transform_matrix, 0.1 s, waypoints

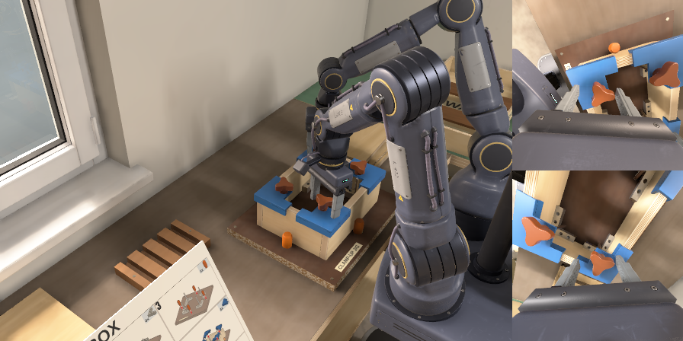R 452 -97 143, 0 0 -100, 84 54 0, 68. L 336 93 141, 0 0 -100, 93 -37 0, 68. Base. Camera -67 907 908, 48 -64 -60, -80 -60 1
right matrix: -0.544 0.839 -0.002 0.452 0.839 0.544 0.000 -0.097 0.001 -0.002 -1.000 0.143; gripper: 0.068
left matrix: 0.366 0.931 0.002 0.336 0.931 -0.366 -0.002 0.093 -0.001 0.002 -1.000 0.141; gripper: 0.068
base: 0.000 0.000 0.000

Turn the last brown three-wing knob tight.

right matrix: -0.956 0.292 -0.003 0.455 0.292 0.956 -0.002 -0.098 0.002 -0.002 -1.000 0.142
left matrix: -0.325 0.946 0.001 0.337 0.946 0.325 -0.001 0.088 -0.001 0.001 -1.000 0.141
